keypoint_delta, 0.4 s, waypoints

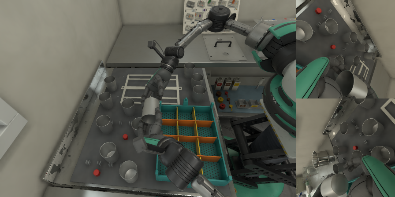R -12 417 370, -8 0 -100, -65 76 6, 80, tips 15 -1 125, 24 94 126, 6 94 126, -10 41 66, -22 39 59. L -19 418 295, 4 6 100, 64 -76 3, 50, tips 14 -14 124, 24 -79 125, 6 -79 125, -10 -43 56, -22 -42 51. Base. Camera 624, -5 74 67, 100 7 0

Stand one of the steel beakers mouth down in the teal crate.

R495489480485536499521495502t500513500i500484500m500483500r500500499l500500500 L500499500491513500509491500t502477496i499511498m500512497r500500500l501500500 B500500500
